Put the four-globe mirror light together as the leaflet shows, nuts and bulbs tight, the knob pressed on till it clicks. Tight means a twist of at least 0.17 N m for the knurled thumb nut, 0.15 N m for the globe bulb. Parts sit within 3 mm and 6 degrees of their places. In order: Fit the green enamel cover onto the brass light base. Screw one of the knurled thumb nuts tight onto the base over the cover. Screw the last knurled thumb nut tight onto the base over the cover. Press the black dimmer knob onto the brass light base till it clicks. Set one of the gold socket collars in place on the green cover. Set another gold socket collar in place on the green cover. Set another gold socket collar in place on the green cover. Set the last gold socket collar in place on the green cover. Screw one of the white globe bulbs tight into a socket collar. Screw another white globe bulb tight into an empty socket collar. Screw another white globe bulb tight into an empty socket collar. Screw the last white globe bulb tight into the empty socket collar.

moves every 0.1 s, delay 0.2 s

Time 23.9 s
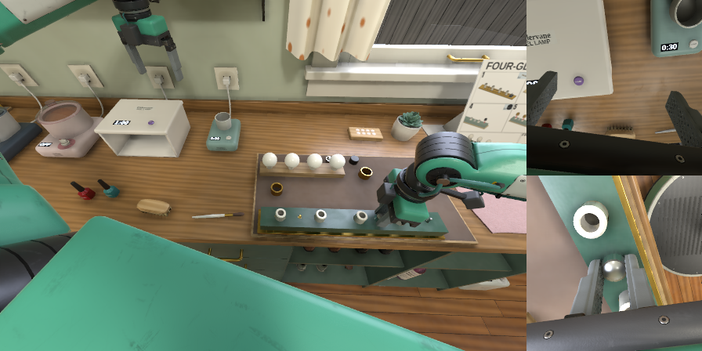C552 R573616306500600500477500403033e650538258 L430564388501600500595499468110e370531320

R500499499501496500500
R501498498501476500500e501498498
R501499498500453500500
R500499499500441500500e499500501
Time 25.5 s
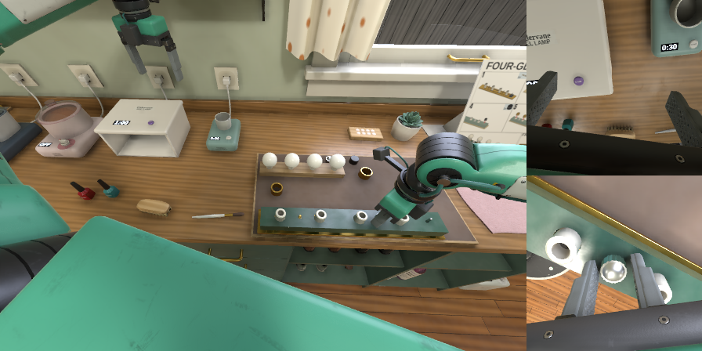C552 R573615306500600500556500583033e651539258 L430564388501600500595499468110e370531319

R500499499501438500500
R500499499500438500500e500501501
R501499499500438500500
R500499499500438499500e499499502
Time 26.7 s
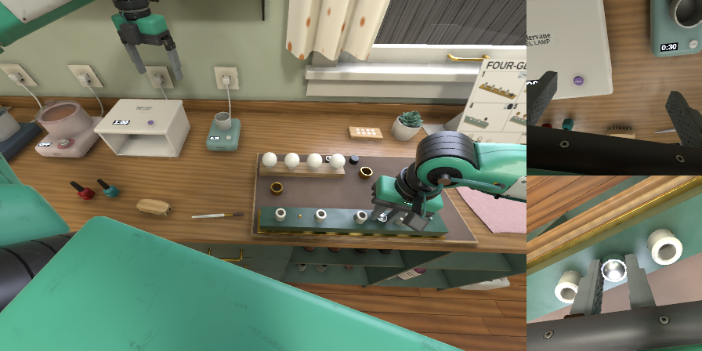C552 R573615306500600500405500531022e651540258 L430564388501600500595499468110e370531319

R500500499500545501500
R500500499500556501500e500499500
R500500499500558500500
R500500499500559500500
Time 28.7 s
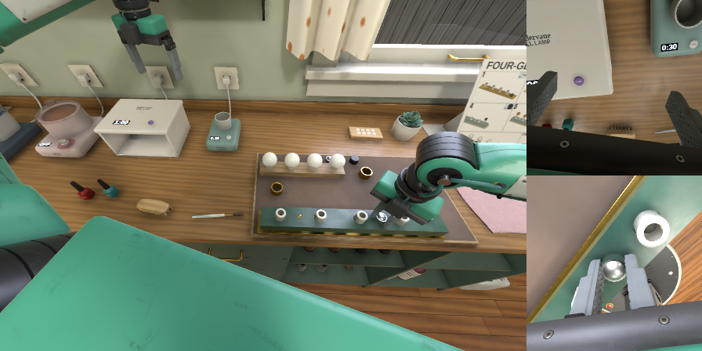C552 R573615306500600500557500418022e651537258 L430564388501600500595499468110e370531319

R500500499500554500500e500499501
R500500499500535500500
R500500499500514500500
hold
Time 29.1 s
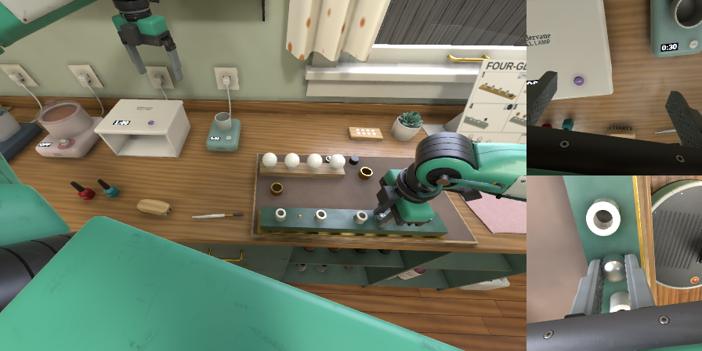C552 R573615306500600500479500402022e650537258 L430564388501600500595499468110e370531319

hold
R500500499500500500511
hold
hold
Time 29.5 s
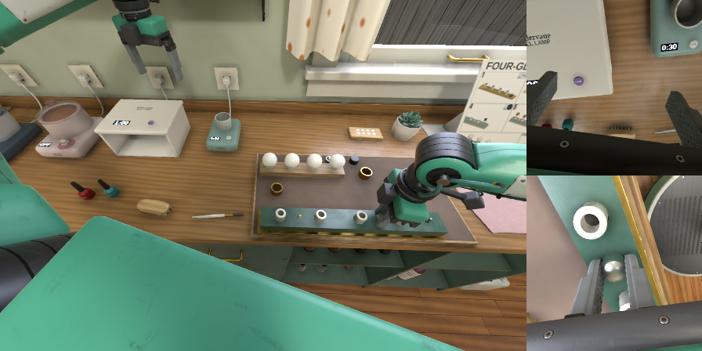C552 R573615306500600500477500403022e650537258 L430564388501600500595499468110e370531319

hold
R500499499501496500500
R500499499501475500500
R500500499500453500500e501502500
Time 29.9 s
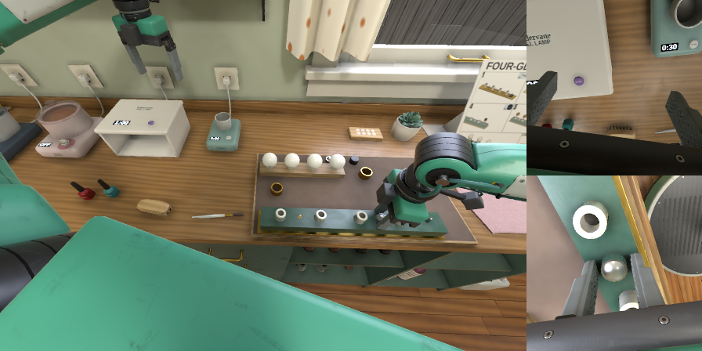C552 R573616306500600500479500402033e650537258 L430564388501600500595499468110e370531319

R501500499500441500500
R501499499500438500500e500501500
R501499498500438500500
R500499499500438500500e500501501
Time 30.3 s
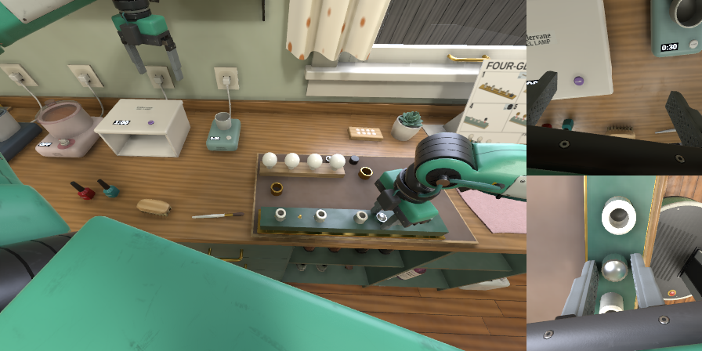C552 R573615306500600500542500409033e651537258 L430564388501600500595499468110e370531319

R500500499500438500500
R500500499501438500500e499501501
R500500499501438500500
R501499499500438500500
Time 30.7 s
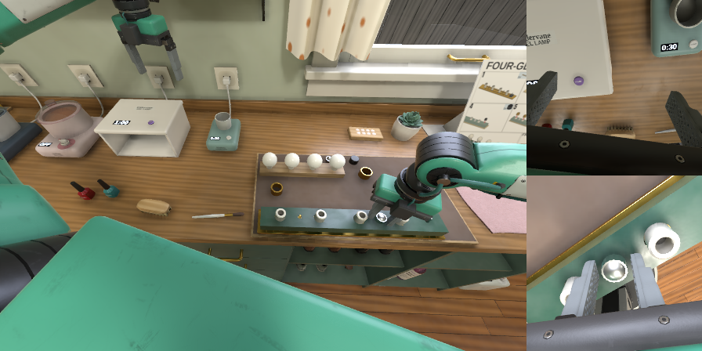C552 R573615306500600500597500476033e651538258 L430564388501600500595499468110e370531319

R501499499500438500500e499500501
R501499499500439500500
R500499499501439500500
R500500499500438500500e499503502
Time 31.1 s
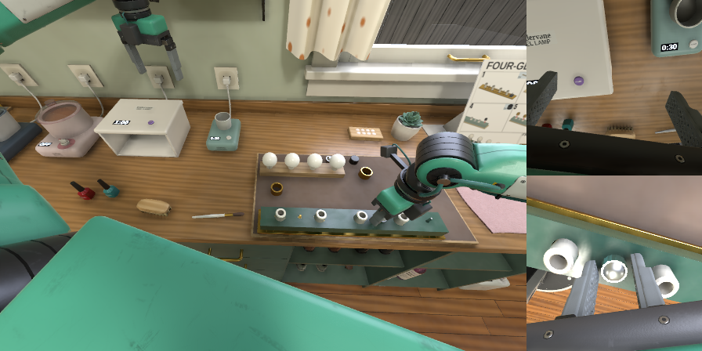C552 R573615306500600500580500560033e651538258 L430564388501600500595499468110e370531319

R500500499500438500500
R500499499500438500500
R500499499500438500500e500501501
R500499499500438500500
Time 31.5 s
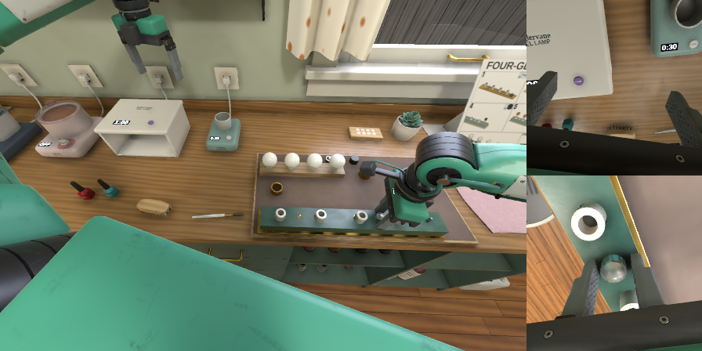C552 R573615306500600500492500600033e651540258 L430564388501600500595499468110e370531319

R500499499501438500500e500499500
R501500499501441500500
R501500499500453500500
R500500499500468499467
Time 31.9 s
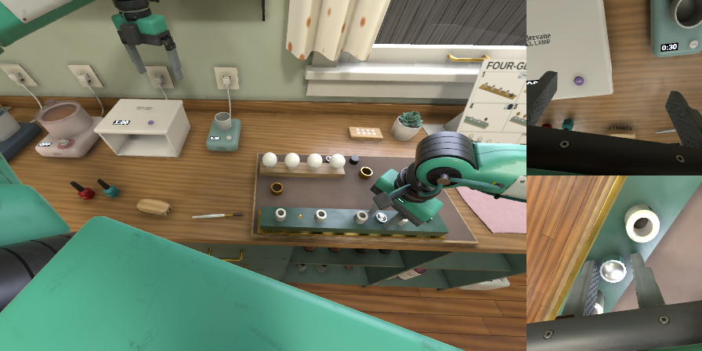C552 R573615306500600500418499558033e651540257 L430564388501600500595499468110e370531319

R500499499500484500500
R500499499500495500500
hold
R500499499500504500500
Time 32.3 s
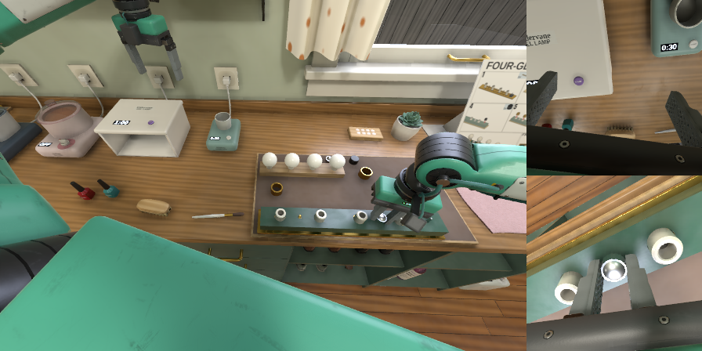C552 R573615306500600500405500531022e651540258 L430564388501600500595499468110e370531319

R500499499500524500500e498497502
R500499499500545500500
R500499499500556500500
R500499499500558500500e500500501
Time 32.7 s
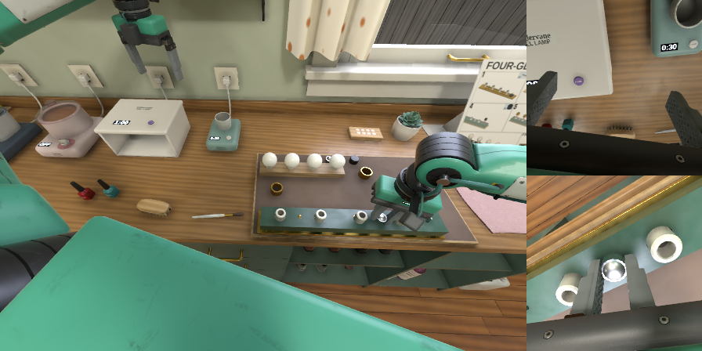C552 R573615306500600500414500551022e651540258 L430564388501600500595499468110e370531319

R499499499500558500500
R499499499500558500500e500497501
R499499499500559501500
R499499499500559501500e498497501
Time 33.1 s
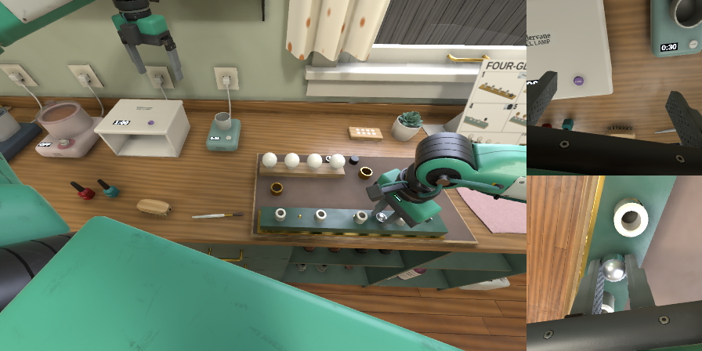C552 R573616306500600500490500600022e651540258 L430564388501600500595499468110e370531320

R499499499500558500500
R499499500501558500500
R499499500501559500500e500500501
R499499500501559500500
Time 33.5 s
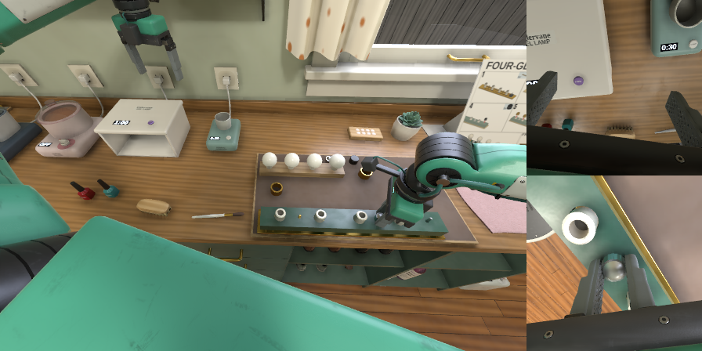C552 R573616306500600500560500580022e651539258 L430564388501600500595499468110e370531320

R499499500501558500500e498498502
R500499500501558500500
R500499500501558500500e500498500
R500499500501559500500
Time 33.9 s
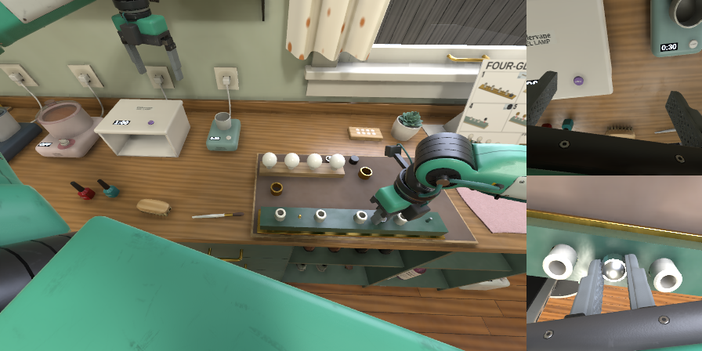C552 R573615306500600500600500509022e651538258 L430564388501600500595499468110e370531320

R500499500501559500500e498498502
R500499500501559500500
R500499500501558500500e499498501
R500499500501558500500
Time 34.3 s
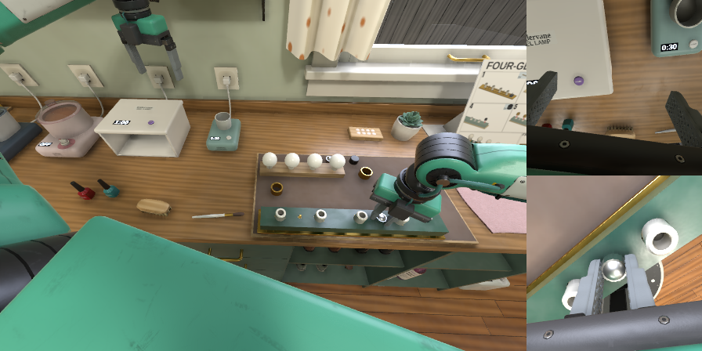C552 R573616306500600500565500424022e651538258 L430564388501600500595499468110e370531320

R500500500500558500500e500497501
R500500500500555500500
R500500500501535500500
R500499499501514500500
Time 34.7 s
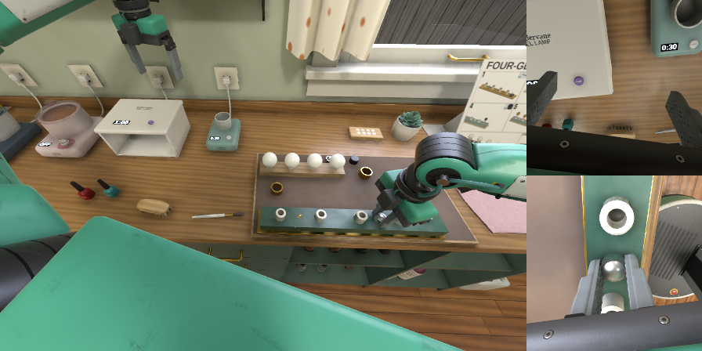C552 R573616306500600500498500400022e650537258 L430564388501600500595499468110e370531320

hold
hold
R500499499500500500511
hold
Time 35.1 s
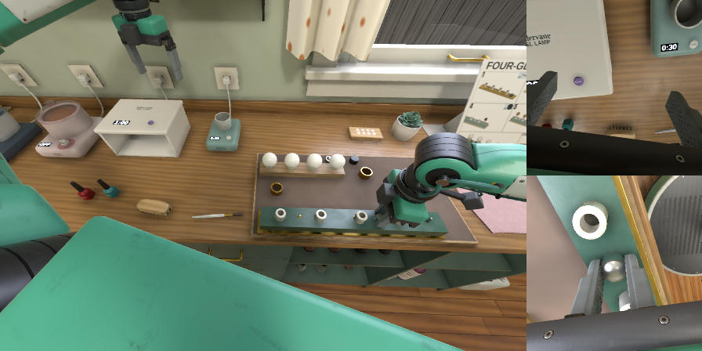C552 R573616306500600500477500403022e650537258 L430564388501600500595499468110e370531319

hold
R501500499
R501500499501496500500
R501500499501475500500
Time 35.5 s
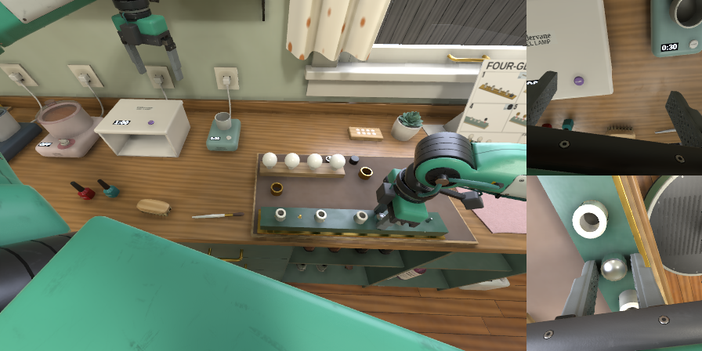C552 R573616306500600499477499403033e650537258 L430564388501600500595499468110e370531319

R500499499500453500500e500500501
R500499499500441500500
R500499499500438500500
R501500498500438500500e500501500
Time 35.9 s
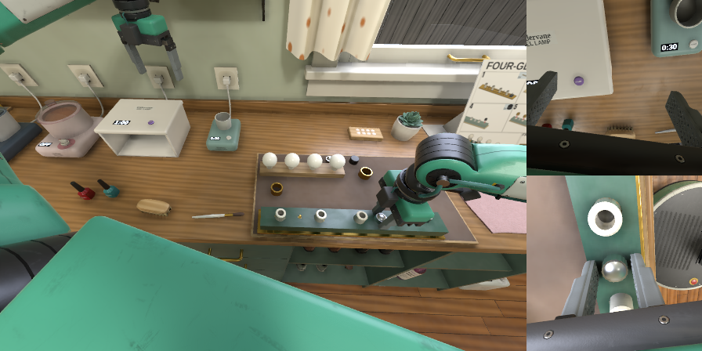C552 R573616306500600500521500402033e650537258 L430564388501600500595499468110e370531319

R501499499500438500500
R500499499501438500500
R500499499501438500500e499502501
R501500499500438500500
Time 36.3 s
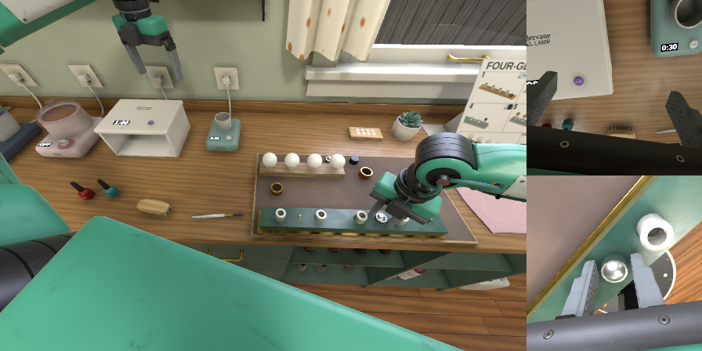C552 R573616306500600499589500455033e651538258 L430564388501600500595499468110e370531319

R500499499500438500500e500500501
R500499499500438500500
R500499499501438500500e500500500
R501500499500439500500
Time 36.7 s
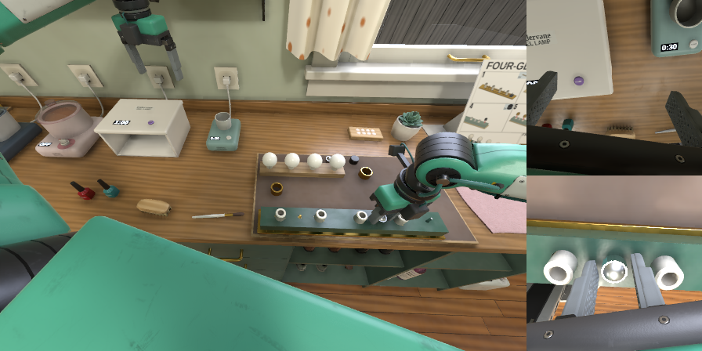C552 R573616306500600500591500541033e651539258 L430564388501600500595499468110e370531319

R501499499500439500500
R500499499500438500500e500501501
R500499499501438500500
R500499499500438500500
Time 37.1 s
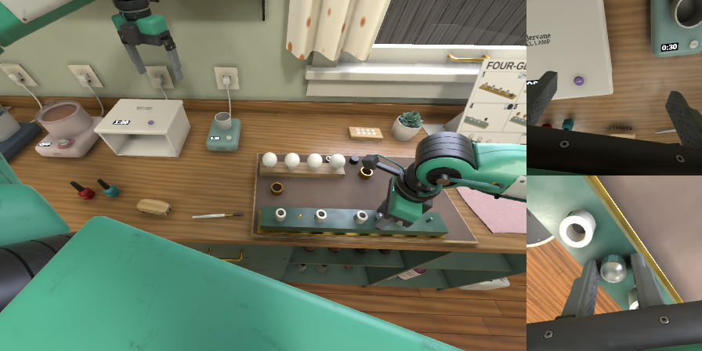C552 R573615306500600500526500597033e651539258 L430564388501600500595499468110e370531319

R500500499500438500500e500501501
R500500499500438500500
R500499499500441500500
R501499498500453500500e500502500
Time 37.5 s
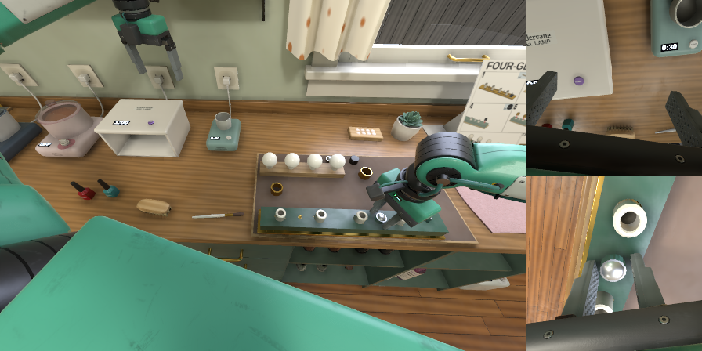C552 R573616306500600500432500573033e651540258 L430564388501600500595499468110e370531319

R501499499500468500467
R500499499501484500500
hold
R499500499500500500500
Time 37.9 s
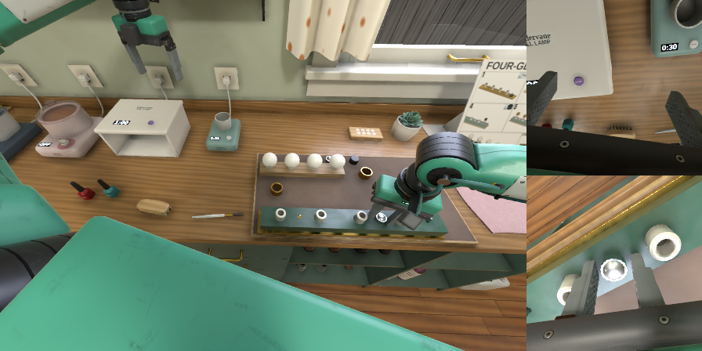C552 R573615306500600500406500533024e651540258 L430564388501600500595499468110e370531319

R500500499500504500500
R500500499500524500500
R500500499500545500500e498497502
R500500499500556500500
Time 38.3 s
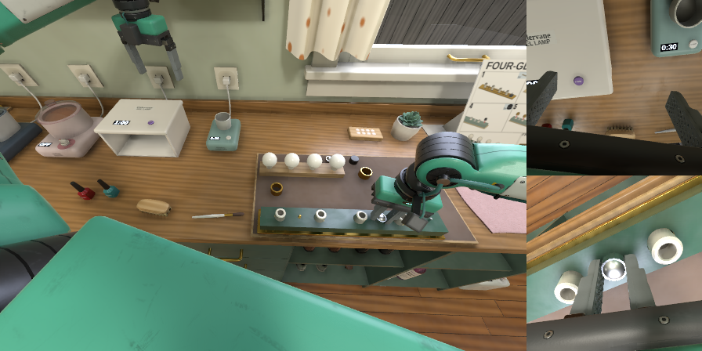C552 R573615306500600500407500536022e651540258 L430564388501600500595499468110e370531319

R499500499500558500500
R499500499500559500500e500500502
R499500499500559501500
R499500499500558501500e500498500
